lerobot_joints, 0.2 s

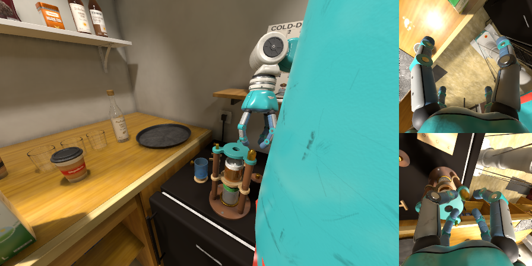R joints -39 68 31 138 92 -93 -34, 167 -415 277, -8 29 -95, 51 83 21, 41, tips 0 -27 123, 27 0 123, 0 27 123, -27 0 123. L joints 90 38 -65 86 -84 99 -23, 477 103 428, 0 0 -100, 0 -100 0, 126, tips 0 73 123, 73 0 123, 0 -73 123, -73 0 123. Torso joints 667. Base. Head -58 25. Camera 125 -78 445, 48 -77 -42, -85 -53 0
{"right_j1.pos": -39.1, "right_j2.pos": 68.0, "right_j3.pos": 30.9, "right_j4.pos": 138.2, "right_j5.pos": 92.4, "right_j6.pos": -92.5, "right_j7.pos": -34.5, "right_grip.pos": 33, "right_thumb_x.pos": 0.0, "right_thumb_y.pos": -27.4, "right_thumb_z.pos": 123.2, "right_index_x.pos": 27.3, "right_index_y.pos": 0.0, "right_index_z.pos": 123.4, "right_middle_x.pos": 0.0, "right_middle_y.pos": 27.3, "right_middle_z.pos": 122.9, "right_ring_x.pos": -27.2, "right_ring_y.pos": 0.0, "right_ring_z.pos": 123.4, "left_j1.pos": 90.5, "left_j2.pos": 38.0, "left_j3.pos": -65.5, "left_j4.pos": 86.3, "left_j5.pos": -84.0, "left_j6.pos": 98.9, "left_j7.pos": -22.6, "left_grip.pos": 100, "left_thumb_x.pos": 0.0, "left_thumb_y.pos": 72.7, "left_thumb_z.pos": 123.1, "left_index_x.pos": 72.8, "left_index_y.pos": 0.0, "left_index_z.pos": 123.1, "left_middle_x.pos": 0.0, "left_middle_y.pos": -72.8, "left_middle_z.pos": 123.1, "left_ring_x.pos": -72.8, "left_ring_y.pos": 0.0, "left_ring_z.pos": 123.1, "t1.pos": 667.1, "forward.pos": 0.0, "left.pos": 0.0, "turn_left.pos": 0.0, "pan.pos": -57.9, "tilt.pos": 25.0}

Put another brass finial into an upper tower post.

{"right_j1.pos": -39.5, "right_j2.pos": 68.3, "right_j3.pos": 32.5, "right_j4.pos": 134.2, "right_j5.pos": 92.3, "right_j6.pos": -93.3, "right_j7.pos": -37.1, "right_grip.pos": 33, "right_thumb_x.pos": 0.0, "right_thumb_y.pos": -27.6, "right_thumb_z.pos": 123.2, "right_index_x.pos": 27.7, "right_index_y.pos": 0.0, "right_index_z.pos": 123.4, "right_middle_x.pos": 0.0, "right_middle_y.pos": 27.7, "right_middle_z.pos": 122.8, "right_ring_x.pos": -27.7, "right_ring_y.pos": 0.0, "right_ring_z.pos": 123.3, "left_j1.pos": 90.5, "left_j2.pos": 38.0, "left_j3.pos": -65.5, "left_j4.pos": 86.4, "left_j5.pos": -84.0, "left_j6.pos": 98.9, "left_j7.pos": -22.5, "left_grip.pos": 100, "left_thumb_x.pos": 0.0, "left_thumb_y.pos": 72.7, "left_thumb_z.pos": 123.1, "left_index_x.pos": 72.8, "left_index_y.pos": 0.0, "left_index_z.pos": 123.1, "left_middle_x.pos": 0.0, "left_middle_y.pos": -72.8, "left_middle_z.pos": 123.1, "left_ring_x.pos": -72.8, "left_ring_y.pos": 0.0, "left_ring_z.pos": 123.1, "t1.pos": 667.1, "forward.pos": 0.0, "left.pos": 0.0, "turn_left.pos": 0.0, "pan.pos": -57.8, "tilt.pos": 25.0}
